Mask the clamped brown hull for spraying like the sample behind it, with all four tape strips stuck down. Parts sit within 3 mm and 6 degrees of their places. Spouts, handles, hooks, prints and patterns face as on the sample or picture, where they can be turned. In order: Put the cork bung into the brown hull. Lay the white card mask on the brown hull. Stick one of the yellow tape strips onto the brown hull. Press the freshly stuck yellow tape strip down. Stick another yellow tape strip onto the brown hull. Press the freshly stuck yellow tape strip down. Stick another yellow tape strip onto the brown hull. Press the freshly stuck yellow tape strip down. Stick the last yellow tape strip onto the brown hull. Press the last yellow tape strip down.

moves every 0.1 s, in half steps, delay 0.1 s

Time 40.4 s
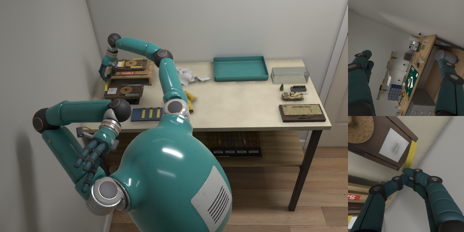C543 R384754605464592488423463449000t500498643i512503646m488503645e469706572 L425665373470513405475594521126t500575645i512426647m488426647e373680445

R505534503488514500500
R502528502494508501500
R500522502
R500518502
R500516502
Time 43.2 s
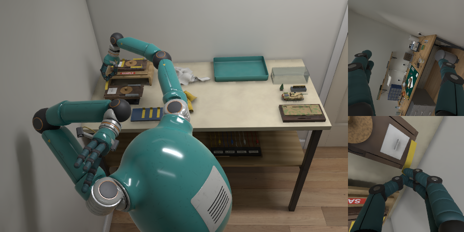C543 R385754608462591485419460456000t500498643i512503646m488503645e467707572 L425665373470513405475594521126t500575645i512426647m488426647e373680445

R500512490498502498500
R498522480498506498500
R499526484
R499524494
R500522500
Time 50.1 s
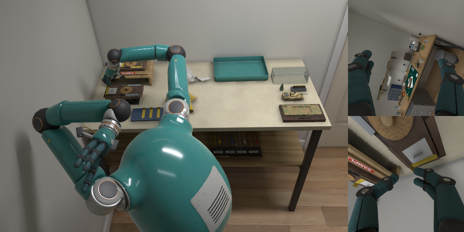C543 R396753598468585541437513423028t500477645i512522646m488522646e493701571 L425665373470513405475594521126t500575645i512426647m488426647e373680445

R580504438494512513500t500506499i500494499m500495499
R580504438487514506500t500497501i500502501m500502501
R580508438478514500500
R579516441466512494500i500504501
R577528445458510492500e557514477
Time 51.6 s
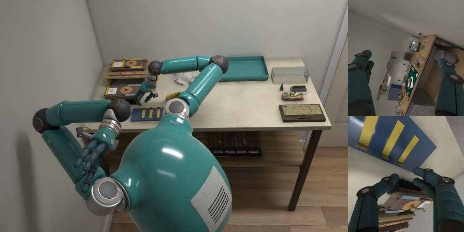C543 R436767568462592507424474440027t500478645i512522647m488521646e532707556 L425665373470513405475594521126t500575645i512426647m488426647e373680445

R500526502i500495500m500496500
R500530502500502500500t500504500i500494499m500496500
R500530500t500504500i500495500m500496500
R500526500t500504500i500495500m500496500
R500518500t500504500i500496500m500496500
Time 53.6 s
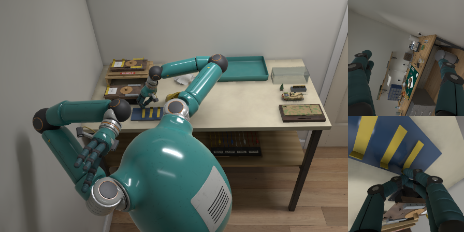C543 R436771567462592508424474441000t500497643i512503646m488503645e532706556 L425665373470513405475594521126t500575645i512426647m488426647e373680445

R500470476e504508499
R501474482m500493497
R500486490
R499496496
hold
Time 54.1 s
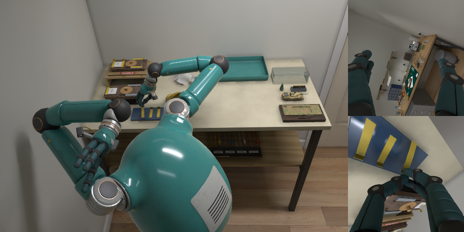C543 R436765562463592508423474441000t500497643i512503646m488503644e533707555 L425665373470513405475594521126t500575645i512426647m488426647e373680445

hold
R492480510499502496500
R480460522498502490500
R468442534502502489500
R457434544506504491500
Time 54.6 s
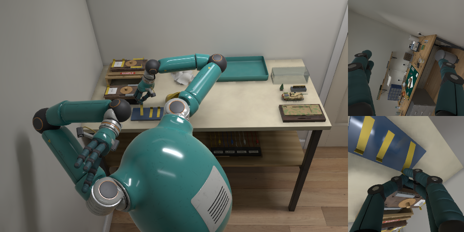C543 R433759565467594507422477442000t500497643i512503646m488503644e526705560 L425665373470513405475594521126t500575645i512426647m488426647e373680445

R451436552514506497500
R444448559519508505500
R439466568521510512500
R438486572517508515500
R436504575502504512500
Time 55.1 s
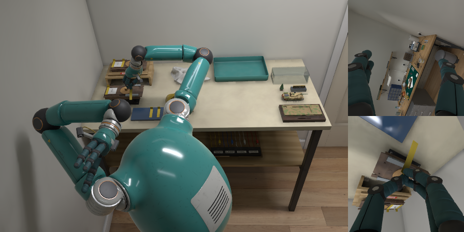C543 R418746582465591523419482445000t500497643i512503646m488503644e512701566 L425665373470513405475594521126t500575645i512426647m488426647e373680445

R436516575483502505500
R442524570467500500500
R449526564461496497500e414494518
R457524555459494497500
R466516545463496499500
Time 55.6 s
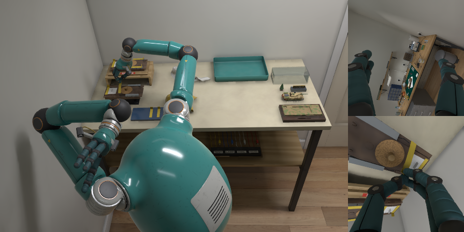C543 R403751600464593500419469450000t500497643i512503646m488503644e491700571 L425665373470513405475594521126t500575645i512426647m488426647e373680445

R479512530473496499500
R490504514488498500500
hold
hold
hold
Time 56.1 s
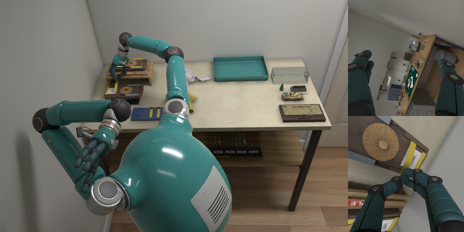C543 R399753604465592483420461454000t500497643i512503646m488503644e482702572 L425665373470513405475594521126t500575645i512426647m488426647e373680445

hold
R500514502496502501500
R502528502494502503500
R500532502
R500526502498500500500
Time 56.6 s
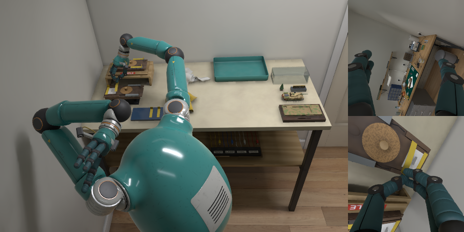C543 R399758605463591482420459456000t500497643i512503646m488503644e482704573 L425665373470513405475594521126t500575645i512426647m488426647e373680445

R500522500498500500500
R500518502
R500516502
R500514502
R500512500
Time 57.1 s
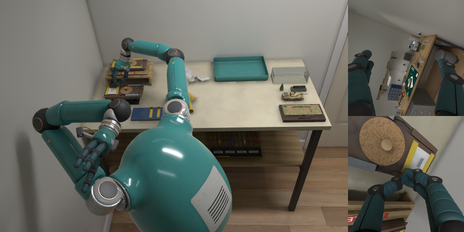C543 R399763605463591481420458457000t500497643i512503646m488503644e482706573 L425665373470513405475594521126t500575645i512426647m488426647e373680445

R500510500
R500506500
hold
hold
Rt500507496i500492496m500494497
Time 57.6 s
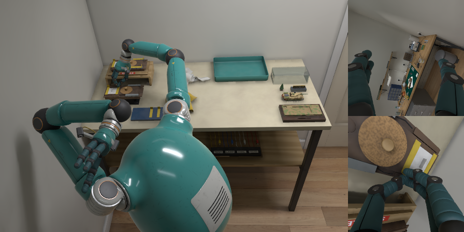C543 R399764605463591481420458457000t500497642i512503645m488503645e482706573 L425665373470513405475594521126t500575645i512426647m488426647e373680445

R498502500t500499500i500500499m500501500
Rt500490502i500508500m500509501
Rt500488503i500511501m500511502
Rt500487503i500512502
Rt500488503i500508501
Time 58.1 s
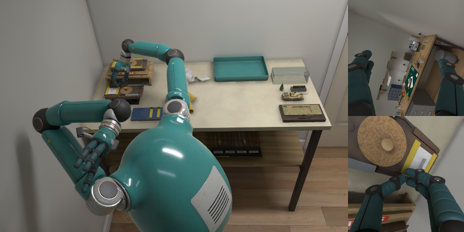C543 R398763605463591481420458457004t500491643i512512646m488512646e482706573 L425665373470513405475594521126t500575645i512426647m488426647e373680445

R502504502t500485503i500505500m500504500
R502500502t500478502i500511500m500511500
R504494501506500497500t500476502m500511500
R509488494529494493500t500477502
R512484486554486486500t500482502i500503500
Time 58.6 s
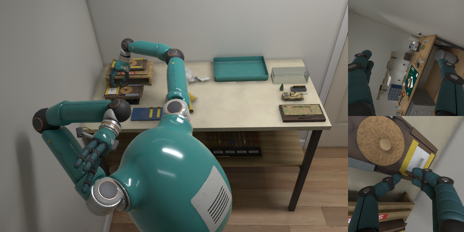C543 R399762605464592484420461454031t500475644i512523647m488523646e484704573 L425665373470513405475594521126t500575645i512426647m488426647e373680445

R512484479576480480500t500495501e537468489
R514488475585478476500t500507500e524470489
R506498468560486483500t500511500
R499508462525494493500
R499518472t500505500
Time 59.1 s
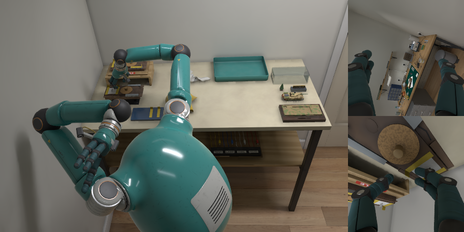C543 R402760599477591536427508433038t500470646i512525647m488525647e489699571 L425665372470513405475594521126t500575645i512426647m488426647e373680445

R501518486
R501514494
hold
R501500504i500502501
R502492510500498498500i500503501
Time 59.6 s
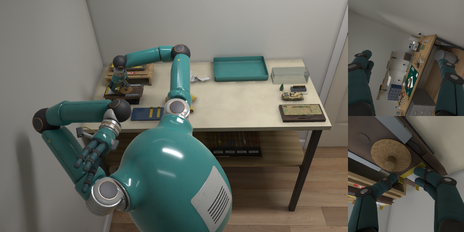C543 R402762596477590536427509432033t500474646i512523646m488525647e489699571 L425665373470513405475594521126t500575645i512426647m488426647e373680445

R502492520502498498500i500503501
R501496526504496497500i500501500
R499506518
R499512508i500499500
R500510502
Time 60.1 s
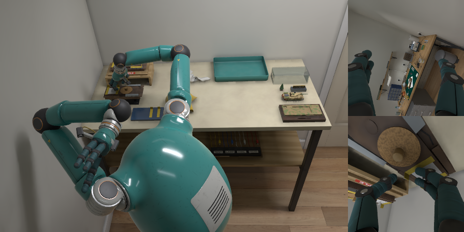C543 R402761601478590537429511431035t500474646i512525646m488525647e489700571 L425665373470513405475594521126t500575645i512426647m488426647e373680445

R502508502502500500500
R501500506502496498500
R498492511503490495500i500501501
R495490519504482491500
R492494524508476488500
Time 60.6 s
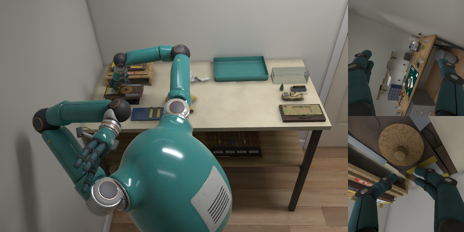C543 R401761602477590537433513427034t500474646i512525647m488525647e489699571 L425665373470513405475594521126t500575645i512426647m488426647e373680445

R493504518507480493500
R497514507
hold
hold
R502500502
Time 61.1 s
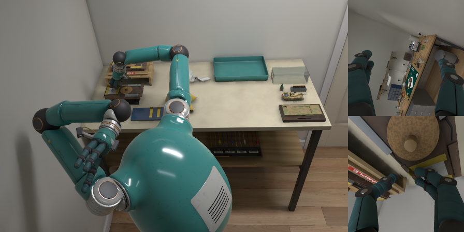C543 R400761605477590537442518421034t500474646i512524646m488525647e488700572 L425665373470513405475594521126t500575645i512426647m488426647e373680445

R502490502
R502476502
R500464500
R500462498
R500466498
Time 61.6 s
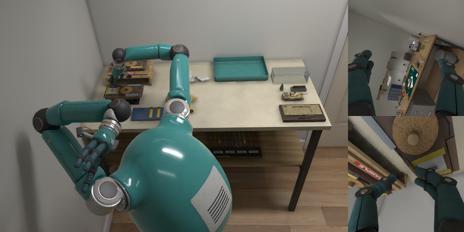C543 R400754605477590538442518421035t500474646i512525647m488525647e488699571 L425665373470513405475594521126t500575645i512426647m488426647e373680445

R500478500
hold
hold
hold
R521504482501502508500t500502500i500498500m500499500
R546508463501506516500t500506498i500495498m500496499
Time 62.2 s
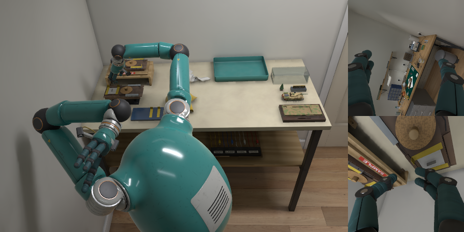C543 R401752605477590538442518421035t500474646i512525647m488525647e491699571 L425665373470513405475594521126t500575645i512426647m488426647e373680445

R571506446500510520500t500503500i500497500m500497500
R583504434497514519500t500505499i500496499m500496499
R589502429488518512500t500499501i500500501m500499501
R587504431478520504500
R585512433465518498500e568522473
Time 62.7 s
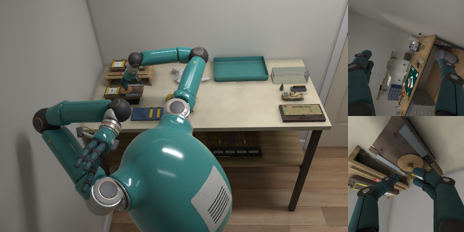C543 R421753588468587538430505429026t500478645i512522646m488522646e517703565 L425665373470513405475594521126t500575645i512426647m488426647e373680445

R584522436455516496500
R580538438452512503500
R573554446455508510500
R558554459468506514500e572540448
R540544472480502514500
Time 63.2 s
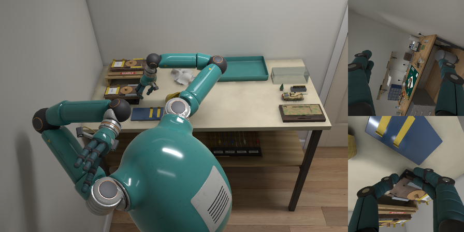C543 R443762571468594507422477441028t500477646i512522647m488522647e537712553 L425665373470513405475594521126t500575645i512426647m488426647e373680445

R518524487489500508500
R506508497
hold
hold
R500508502500502500500t500505500i500495500m500495500
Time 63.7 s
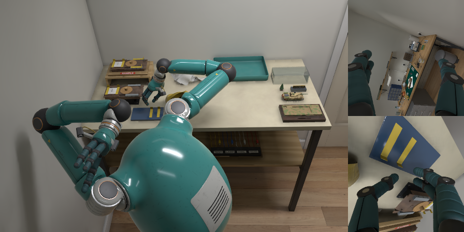C543 R446767568463593501423470443028t500477646i512522647m488522647e541714550 L425665373470513405475594521126t500575645i512426647m488426647e373680445

R501518504i500494500m500494500
R501526504500502500500t500506500i500494500m500494500
R501530504500502500500t500506500i500494500m500494500
R500528502500502500500t500505500i500494500m500494500
R502526500t500506500i500494500m500494500
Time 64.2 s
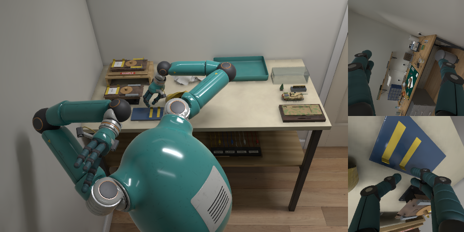C543 R446773569463593501422470445014t500484646i512515647m488515647e541714550 L425665373470513405475594521126t500575645i512426647m488426647e373680445

R500520500t500506500i500494500m500494500
R500512500t500505500i500494500m500494500e498508502
R500506502t500506500i500494500m500494500e498508502
R500506500t500501500i500498499m500498499
Rt500504498i500496498m500496498
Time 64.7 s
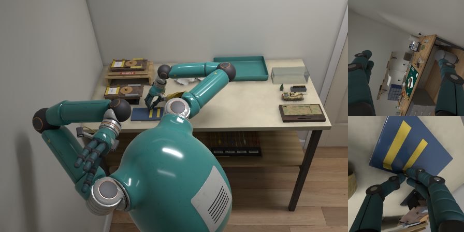C543 R447776569463593501422470445000t500493645i512508648m488507647e541714550 L425665373470513405475594521126t500575645i512426647m488426647e373679445

Rt500508496i500492496m500493496
Rt500513493i500488494m500489495
Rt500509495i500490496m500492496
R500498502t500506497i500493497m500494497
R500496500t500506497
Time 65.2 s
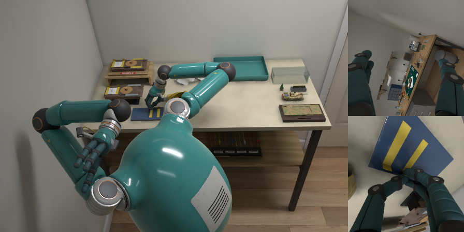C543 R446777569463593501422469445000t500497643i512505645m488503645e540714550 L425665373470513405475594521126t500575645i512426647m488426647e373679445

R500494500
R500490498t500505498i500494498m500495498
R499480496t500503499i500496499m500497499
R501472492
R501468484t500506497i500494497m500495498
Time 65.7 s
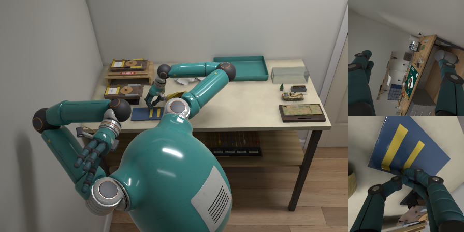C543 R446773569463593502422470445000t500496644i512505646m488503645e541714549 L425665373470513405475594521126t500575645i512426647m488426647e373679445

R499466474t500504498i500496498m500496499
R498468476
R499474482i500496498
R500486490t500505498i500495498m500495498
hold
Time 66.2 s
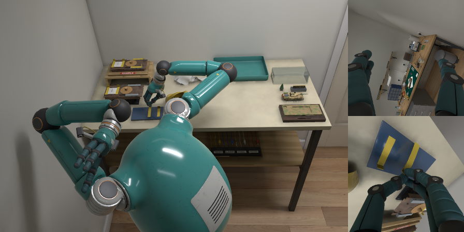C543 R446765563463593502422470445000t500496644i512504646m488503646e542714548 L425665373470513405475594521126t500575645i512426647m488426647e373679445

Rt500506498
Rt500506497
R498496500502498500500t500507497i500494498m500494498
R496480509509482494500i500493497m500494497e484502515
R491464518519462490500
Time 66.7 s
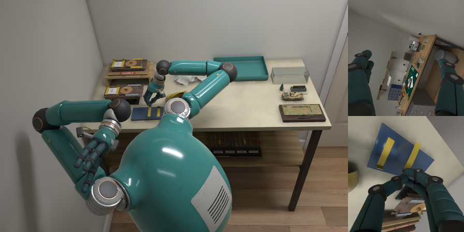C543 R446764563463593502423471443000t500496644i512504646m488503646e541714550 L425665373470513405475594521126t500575645i512426647m488426647e373680445

R488454525528446487500t500508496i500493497m500493497
R489452527532436486500
R488458525532430486500i500492497m500493497
R490466524532428486500t500509496e471490522
R490472524532428486500t500510495i500491496m500492496e475494519
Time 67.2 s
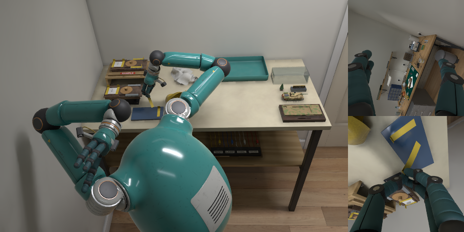C543 R443752571473596509472501404000t500496644i512504646m488502646e532710556 L425665373470513405475594521126t500575645i512426647m488426647e373680445

R490476522530428486500t500512494i500490495m500491495e478490514
R492480522530426486500t500513493i500489494m500490495e482492511
R494484521528426485500e487492508
R491488520528428485500m500490495e485494509
R491492520528428485500t500512494
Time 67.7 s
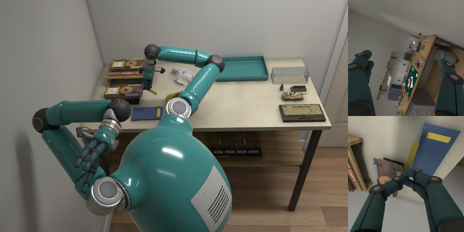C543 R441747576476596516534523409000t500497644i512503646m488502646e527708560 L425665373470513405475594521126t500575645i512426647m488426647e373680445

R491490520528426485500
R493492518528426485500
R493496520527428483500t500511494i500490495
R491498520527428481500
R491498518525428481500
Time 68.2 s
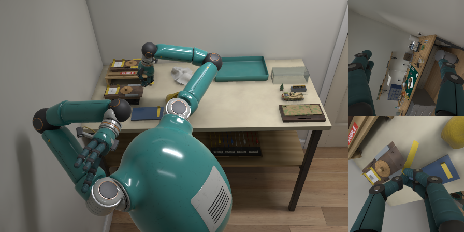C543 R439745582477595523586530459000t500497644i512503646m488502646e525706561 L425665373470513405475594521126t500575645i512426647m488426647e373680445

R493500520525428481500
R493502520525426479500e493502505
R493502520526428477500e491500506
R491502520526428477500e493500505
R493506520524428477500
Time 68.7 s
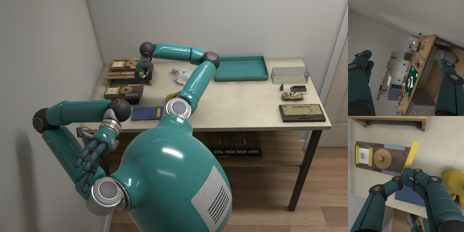C543 R437746587478593529595513529000t500497644i512503646m488502646e523706562 L425665373470513405475594521126t500575645i512426647m488426647e373680445

R491506520524428477500
R491506520524428475500
R491506520524428473500
R491508520523430471500
R492510522521430470500
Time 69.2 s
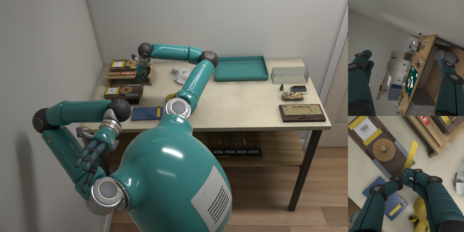C543 R434748594479592534548480585000t500497644i512503646m488502646e520704563 L425665373470513405475594521126t500575645i512426647m488426647e373680445

R492510524519430470500
R490510524519428470500
R491510526517428468500
R489510527514430465500
R489512528512432465500
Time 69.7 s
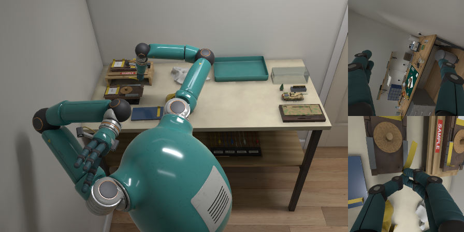C543 R432750600483592534485463592000t500497644i512503646m488502646e515702565 L425665373470513405475594521126t500575645i512426647m488426647e373680445

R489510527509442470500
R491508520506456477500
R496504511504476487500
hold
R500500500
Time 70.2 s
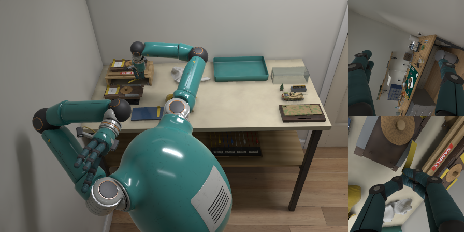C543 R430752605489594533444466575000t500497644i512503646m488502646e510702567 L425665373470513405475594521126t500575645i512426647m488426647e373680445

hold
R500502500500502502500
R502514498503510508500
R503526495507518515500
R503530495506514513500
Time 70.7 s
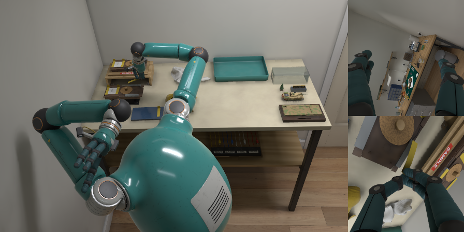C543 R430754605487592536449463577000t500497644i512503646m488502646e512702566 L425665373470513405475594521126t500575645i512426647m488426647e373680445

R502526498503508508500
R500522500
R502520500
R502516500
R502514500
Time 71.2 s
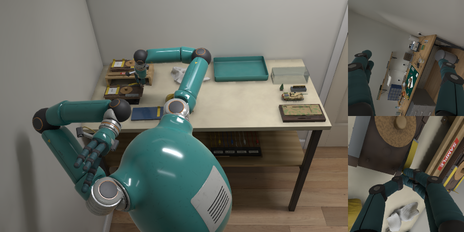C543 R431761604484591539455458579000t500497644i512503646m488502646e514703566 L425665373470513405475594521126t500575645i512426647m488426647e373680445

R500512500
R500510500
R500508500
hold
hold
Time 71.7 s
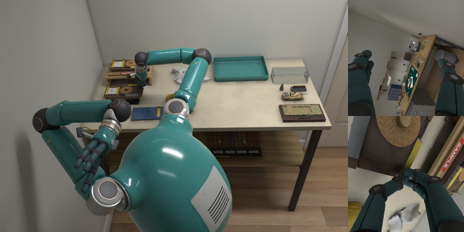C543 R431763604484591539455458579000t500498643i512503646m488502646e514703566 L425665373470513405475594521126t500575645i512426647m488426647e373680445

R500504502t500511494i500489495
Rt500505497i500494497m500495497
Rt500495501i500504500m500505500
Rt500487502i500510501m500511501
Rt500486502i500511501m500511501
R500502500t500485503i500511501
Rt500485504i500505500
